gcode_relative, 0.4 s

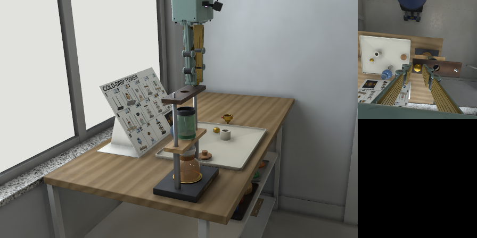R 893 157 333, 0 0 -100, 6 100 0, 36. Camera 482 1164 546, 40 -86 -31, -91 -41 -3

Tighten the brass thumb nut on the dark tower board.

G91 G1 X0.0 Y0.0 Z0.0 A0.0 B0.0 C-0.1 S0.2
